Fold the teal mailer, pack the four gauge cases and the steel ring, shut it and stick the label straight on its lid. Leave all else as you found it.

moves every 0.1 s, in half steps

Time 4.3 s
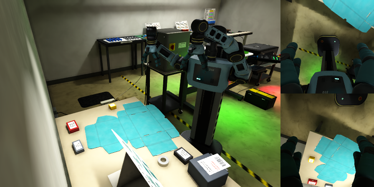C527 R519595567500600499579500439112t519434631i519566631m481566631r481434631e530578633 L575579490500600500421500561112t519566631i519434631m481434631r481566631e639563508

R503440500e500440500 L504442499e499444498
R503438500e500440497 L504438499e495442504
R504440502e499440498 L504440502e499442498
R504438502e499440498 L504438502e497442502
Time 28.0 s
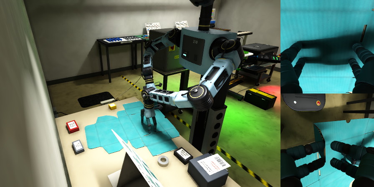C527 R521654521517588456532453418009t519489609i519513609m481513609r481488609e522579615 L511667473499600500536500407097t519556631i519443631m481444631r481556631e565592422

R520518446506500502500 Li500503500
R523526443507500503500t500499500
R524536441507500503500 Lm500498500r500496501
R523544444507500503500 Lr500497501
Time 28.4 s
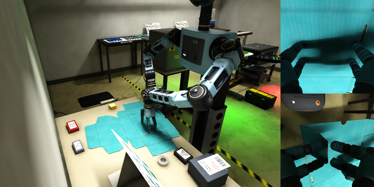C527 R525657512516590460533457416010t519487610i519513609m481513609r481487609e520587607 L511667473500600500536500407095t518556631i519445631m481445631r481555631e565592422

R519550454
R516552461504500502500
R511550472 Li500501501m500497500
R508542480 Lt500499500r500498501
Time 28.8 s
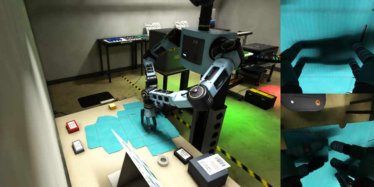C527 R528665506515591462533459415010t519487609i519513609m481513609r481487609e520594600 L511667473500600500536500407095t519556632i519445631m481445631r481555631e565592422

R505528487
R502510494 Lt500500499r500499500
R498474504
R494438515 Li500501500
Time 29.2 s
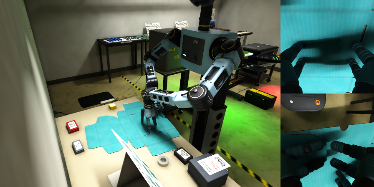C527 R528668504515591462533459415010t519487609i519513609m481513609r481487609e520595598 L511667473500600500536500407095t519556631i519444631m481444631r481554631e565592422

R484408534
R473398551 Lr500500501
R446410558498500499500
R418430557
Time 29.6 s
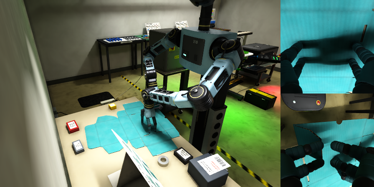C527 R525653511515591462533459415010t519487610i519513609m481513609r481487609e519587606 L511667473499600500536500407096t519556631i519444631m481444631r481555631e565592422

R389458545495500496500 Lt501500501r500501501
R370480533493500495500 L503518497i500500501m500497500
R358498524493500495500
R354508520494500493500 Lm500496499
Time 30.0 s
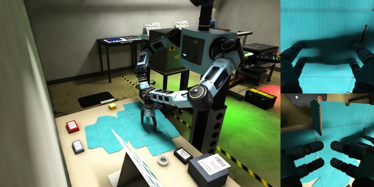C527 R507649518517590459532456416010t519487610i519513609m481513609r481487609e517580610 L511667473499600500536500407096t519556631i519445631m481444632r481555631e565592422

R354522518498500488500 Lt500499500r500501500
R359536518503502482500 Lr500502500
R367550515508502475500
R381564510511502472500 Li500499500m500501500
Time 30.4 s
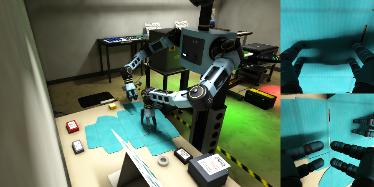C527 R484653521525588460528453416010t519487610i519513609m481513609r481487609e513583602 L511667473500600500536500407095t519556631i519445631m481441631r481555631e565592422

R415574507509500478500e464534392 Lm500502500
R452580502506500485500e478528411
R480576501 Lt499499500r500502500
R494564500 Lm500502501
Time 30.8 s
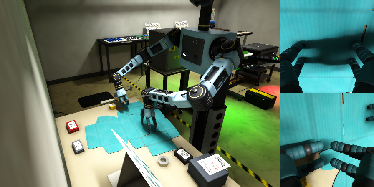C527 R473664522535586462523453415010t519487610i519513609m481513609r481487609e508588587 L511667473500600500536500407095t519556631i519445631m481443631r481556631e565592422

R500546500 Li500498500
R501530498
R502516494
R503510493
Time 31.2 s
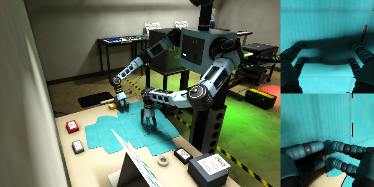C527 R473670522534586462523453415010t519487610i519513609m481513609r481488607e509590584 L511667473500600500536500407095t518556631i519445631m481443631r481556631e565592422

R505506489
R505506487 Li500497500m500502500r500503500
R506504485r500497504
R507504488
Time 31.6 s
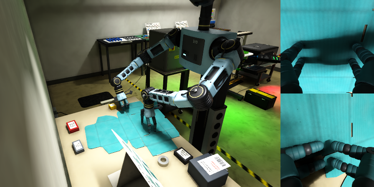C527 R473670521534586463523454414010t519487610i519513609m481513609r481489607e509590584 L511667473500600500536500407095t518556631i519445631m481444631r481556631e565592422

R506504490501500498500r500496505 Lt501500500
hold
Li500496500
Rr500496506 Lr500503499
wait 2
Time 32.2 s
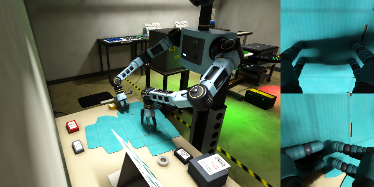C527 R473670520533587463523454414010t519487610i519513609m481513609r481488607e509590584 L511667473500600500536500407095t519556631i519445631m481444631r481556631e565592422

R504498495r500496507 Li500495500
R503492499r500495507 Lt499500501r500502500
R500496504
R500502511 Li500495499
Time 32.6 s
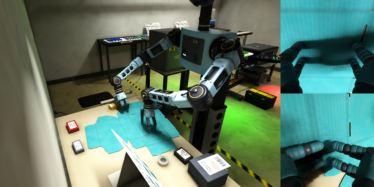C527 R473669520534587463523454414010t519487610i519513609m481513609r481486611e508589584 L511667473501600501536500407095t519556631i519444632m481444631r481558631e565592422

R500510511
R501512507r500496503
R502512501 Lt500501500r500499500
R503510497
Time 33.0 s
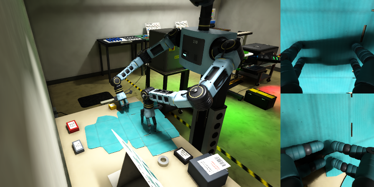C527 R473670521534586463523454414010t519487610i519513609m481513609r481490609e509590584 L511667473501600500536500407096t518555632i519443631m481444631r481558631e564592423

R505508493r500492504 Li500497499m500501501
R506506490 Lt500501500r500498501
R507506488r500491505 Li500498499
R507506488 Lt500501500
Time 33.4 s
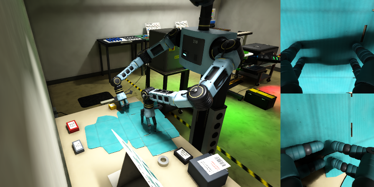C527 R473670521533587463523454414010t519487610i519513609m481513609r481488608e509590584 L511667473500600500536500407099t518556631i519441631m481444631r481557631e565592422

Rr500492506 Li500501500r500498500
Rr500492506 Li500502501
Li500503501r500497500
hold
Rr500493507 Lt500501500
Lm500499501
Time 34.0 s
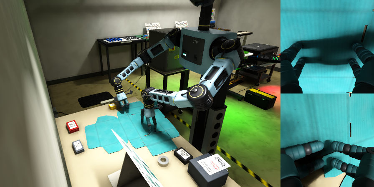C527 R473670520533587463523455414010t519487610i519513609m481513609r481487608e509590584 L511667473500600500536500407098t518556631i519442631m481445631r481556631e565592422

Li500503501
R503500497
R502494501 Li500503500
R500498506r500493507
R497504512r500494506
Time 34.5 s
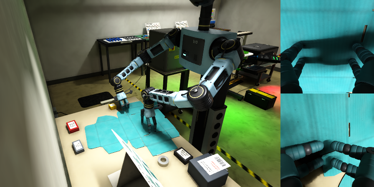C527 R473669520534587463523454414010t519487610i519513609m481513609r481486611e509589584 L511667473500600500536500407095t519556631i519445631m481444632r481555631e565592422

R500510511r500495505 Lm500499500
R500514506r500495504 Lm500499500r500500501
hold
R503512497r500492504 Lm500499500
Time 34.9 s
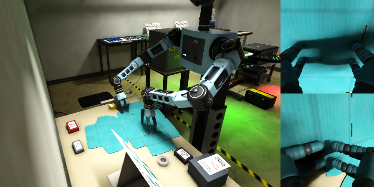C527 R473670521534586463523454414010t519487610i519513609m481513609r481489609e509590584 L511667473500600500536500407095t518556631i519445631m481444631r481555631e565592422

R505510493 Lt500501499
R506508490r500490505
R507506488 Li500500501
R507506488r500490506
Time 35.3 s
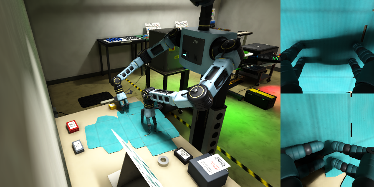C527 R473670521533587463523454414010t519487610i519513609m481513609r481487608e509590584 L511667473499600500536500407095t518557630i519445631m481444631r481556631e565592422

R506508490 Lt500500501i500499501
hold
Lm500498499r500500499
Rr500493507 Lr500501500
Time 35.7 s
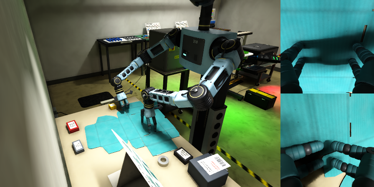C527 R473670520533587463523455414010t519487610i519513609m481513609r481486608e509590584 L511667473500600500536500407095t518557631i519445631m481443631r481556631e565592422

Lt500499500i500498500
Lr500501500
R505508493r500494508
R506506491 Lm500501500
R506504491 Li500498500
R506500491
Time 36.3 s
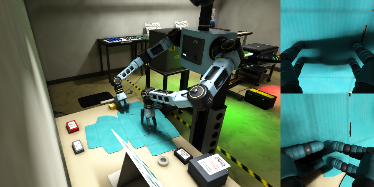C527 R473670520533587463523455414010t519487610i519513609m481513609r481486609e509590584 L511667473500600500536500407095t518556631i519445631m481443631r481556631e565592422

R507494494
R507486494r500495506 Li500497500
R507480492r500497505 Lm500501501
R508470490r500499503 Lr500502501
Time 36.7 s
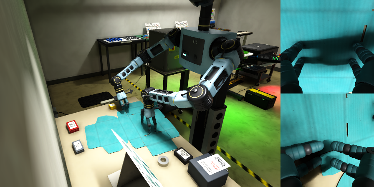C527 R474668519534587463523454414010t519487610i519513609m481513609r481481615e509589585 L511667473500600500536500407095t519556631i519445631m481443631r481556631e565592422

R507464488r500502500
R509458482r500504497
R512458477r500507496 Lt500499500m500502500
R514460471r500509494 Li500496499
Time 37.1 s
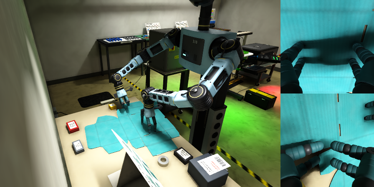C527 R474662518534587463522455414010t519487610i519513609m481513609r481478615e508587587 L511667473500600500536500407094t519556631i519445631m481444631r481556631e565592422

R516462466r500511493 Li500495499
R517464459r500511493e490488494
R517468459r500511494
R507482483 Li500495500
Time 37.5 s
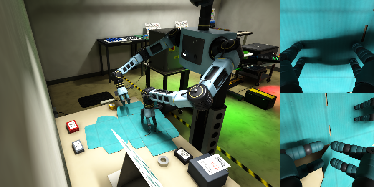C527 R476656514533587463522454414010t519487610i519513609m481513609r481488608e507585587 L511667473500600500536500407097t519556631i519443631m481444631r481557631e565592422

R494498515r500502500
R483524543r500498502 Lm500501501r500500499
R481548553r500496502
R487562538 Li500499500
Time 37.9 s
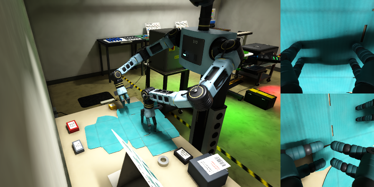C527 R475658517534586463523454414010t519487610i519513609m481513609r481489608e507586588 L511667473500600500536500407097t519555631i519442631m481443631r481556631e565592422

R495562517r500498501
R504540491 Lt500500501
R512516470 Li500500499
R517486459 Li500501500m500502501
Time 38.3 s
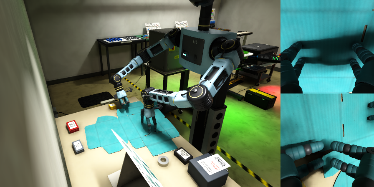C527 R474665519534586463522454414010t519487610i519513609m481513609r481484609e508588586 L511667473500600500536500407098t519556631i519442631m481444631r481556631e565592422

R521466448 Lt500500501r500500501
R527454438r500506499
R530452430r500509499
R536462422r500510499e488492476 Li500503501m500502501r500496501
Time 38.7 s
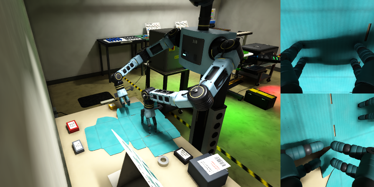C527 R476658513533587463522455413010t519487610i519513609m481513609r481482608e507587586 L511667473499600501536501407101t519560631i519443631m481447631r481559631e565592421

R538478416501496498500r500510501 Lt500489502i500514502m500511502r500484503
R533492418503496499500r500503502 Lt500481502i500526501m500524501r500471502
R528502427506496502500r500499501 Lt500475502i500536499m500534499r500462500
R527516433507498503500r500497500 Lt500480501i500529500m500528500r500468500
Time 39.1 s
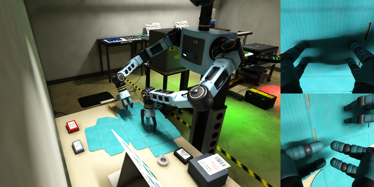C527 R482656500534587465524456413010t519487610i519513609m481513609r481490609e506587579 L511667473500600500536500407076t519548632i519456632m481456632r481547632e565591422

R525528439509498504500 Lt500492500i500512500m500512500r500485500
R518524456 Lt500502500i500497501m500496501r500500501
R511516472 Lt500507500i500491501m500489501r500507501
Lt500509500i500488501m500486501r500510501
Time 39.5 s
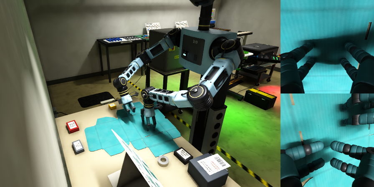C527 R485660493533589469525460412010t519487610i519513609m481513609r481487609e506588571 L511666473500600500536500407061t519543632i519465632m481467632r481536632e565591422

Lt500509499i500486500m500485500r500513500
Li500483498m500481498r500518498
Lt500507499i500475497m500476497r500527497
Li500472496m500481497r500530496
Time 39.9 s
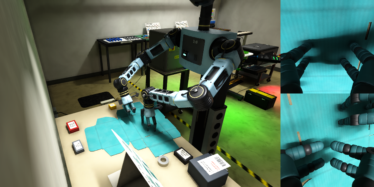C527 R485660492533589469525460412010t519487610i519513609m481513609r481487609e506589571 L511667473499600500535500407078t519552632i519458632m481449632r481537631e565591422

Li500474496m500493499r500533496
R499500497 Li500491499m500500501r500534495
Li500503501m500503501r500531494
R500500496 Lt499501500i500508502m500505501r500507498
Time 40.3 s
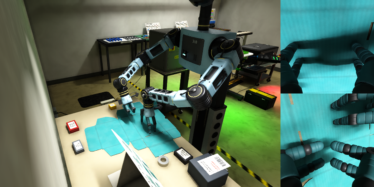C527 R484660492533589469525460412010t519487610i519513609m481513609r481487609e506589571 L511667474500600499536499407103t519555631i519435629m481439630r481565629e564592423

Li500509502m500507502r500490503
Li500508502m500508502r500486504
Lt500502500i500508502m500509502r500488503
Lt500502500i500508502m500510502
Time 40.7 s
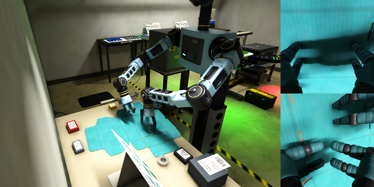C527 R484660492533589469525460412010t519487610i519513609m481513609r481487609e506589571 L511667474501600499536499407099t518555631i519440630m481440630r481559630e564592423

Li500509502m500510502
R504510491 Lt500502500i500509502m500511502
R508528480 Li500509502
R513540473 Li500510503m500511503
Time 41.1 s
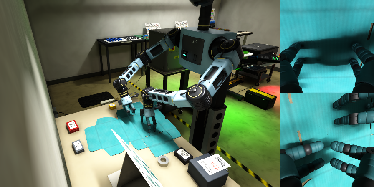C527 R484662492533589469525460412010t519487610i519513609m481513609r481487609e506589569 L511667474501600500536500407098t518556631i519441630m481442630r481557631e564592423

R513540473 Lr500498501
R508530480 Li500510502m500511503
R505518489
R501488498 Li500510502
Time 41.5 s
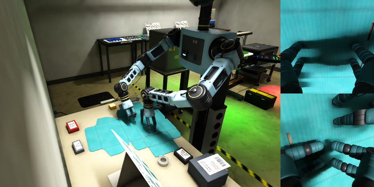C527 R486667489533589469525460412010t519487610i519513609m481513609r481487609e507591565 L511667474500600500536500407097t518556631i519443631m481443631r481557631e564592423

R495448511 Li500510502r500497501
R487412531 Lt501502501m500511502
R479390556499500502500e475454583
R473400586496500505500 Lm500511502r500496501
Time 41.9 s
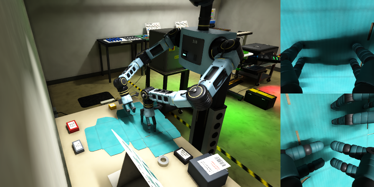C527 R484657493532589468525460412010t519487610i519513609m481513609r481487609e505588572 L511667474500600500536500407095t519556632i519444631m481444631r481557631e564592423

R474426617490500513500
R479458641484500519500
R487486654480500522500 Lt500502499
R494510657483500521500 Li500508501
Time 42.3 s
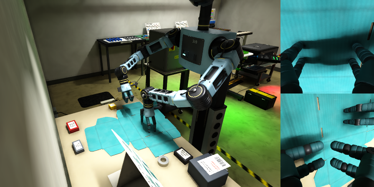C527 R480648512524589462528456415010t519487610i519513609m481513609r481487609e508582595 L511667474500600500536500407095t519556632i519445631m481444631r481556631e564592423

R501532656487500516500
R508550650
R513564643
R514576620 Lt500501500m500509502
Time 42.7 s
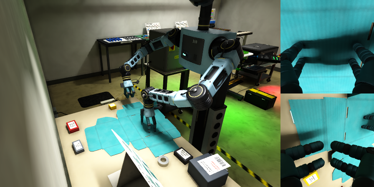C527 R481654536517588456531453418010t519487610i519513609m481513609r481487609e518577613 L511667474500600500536500407096t519557631i519445631m481444631r481556631e565592423

R511588584e520502519
R507586546 Lt500500499i500507502
R506574517
R504554502
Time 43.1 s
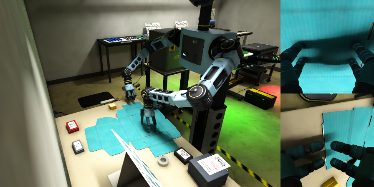C527 R482667547518588456531452418010t519487610i519513609m481513609r481487609e520578614 L511667474499600500536500407096t519557630i519444631m481444631r481555631e565592422

R503536497 Li500507501m500509501r500499500
R504522495501500503500 Lt500499500
Lt500499501i500507501
R506508490t500499501r500499501 Lr500500501
